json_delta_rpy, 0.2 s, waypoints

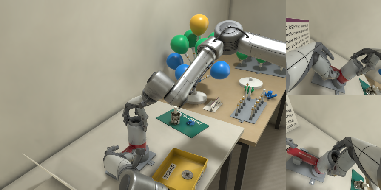R 691 61 166, 0 0 -100, 100 -9 0, 65, tips 12 10 134, 26 91 135, 6 92 135, -11 45 63. L 644 187 151, 32 -89 -34, -94 -34 0, 30, tips 13 -19 134, 16 -82 135, 7 -47 81, -11 -43 72. Base. Camera 158 702 735, 54 -70 -46, -80 -59 -4

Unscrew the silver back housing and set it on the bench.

{"right": {"position": {"x": 0.0, "y": -2.2, "z": -0.1}, "rotation": {"roll": 0.1, "pitch": 0.2, "yaw": 46.7}, "grip": 0.49, "thumb": {"thumb_x": 4.0, "thumb_y": 46.8, "thumb_z": -12.5}, "index": {"index_x": -3.2, "index_y": -25.6, "index_z": -4.1}, "middle": {"middle_x": -0.1, "middle_y": -25.6, "middle_z": -6.0}, "ring": {"ring_x": 0.0, "ring_y": 0.2, "ring_z": -1.1}}, "left": {"position": {"x": 0.1, "y": 0.1, "z": 0.2}, "rotation": {"roll": -0.1, "pitch": 0.0, "yaw": 0.0}, "thumb": {"thumb_x": -0.2, "thumb_y": 0.2, "thumb_z": 0.1}, "index": {"index_x": 0.0, "index_y": -0.1, "index_z": 0.0}, "middle": {"middle_x": 0.0, "middle_y": -0.1, "middle_z": 0.3}, "ring": {"ring_x": 0.0, "ring_y": 0.2, "ring_z": 0.4}}}
